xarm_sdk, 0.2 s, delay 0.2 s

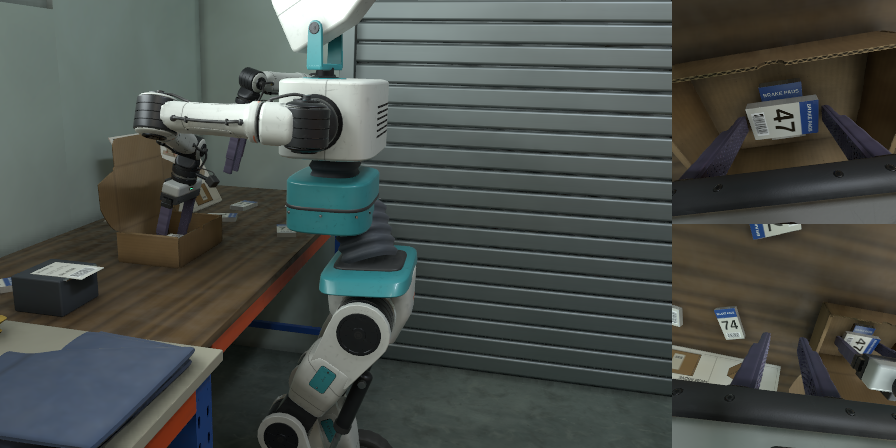R 402 -250 197, 26 0 -97, 0 100 0, 40. L 489 -35 34, 26 -1 -97, 3 100 0, 108. Base. Camera -255 1376 483, 20 -95 -25, -98 -21 3
right.set_servo_cartesian([401.5, -249.7, 196.5, 179.9, 15.1, -179.9])
right.set_gripper_position(268)
left.set_servo_cartesian([489.1, -34.9, 34.0, -179.9, 15.0, 178.3])
left.set_gripper_position(718)
base.move(0.0, 0.0, 0.0)

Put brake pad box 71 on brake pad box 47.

right.set_servo_cartesian([375.1, -256.5, 182.2, 179.9, 15.1, -209.1])
left.set_servo_cartesian([485.5, -24.2, 119.9, -179.9, 15.0, 178.3])
left.set_gripper_position(452)
base.move(0.0, -0.1, 0.0)
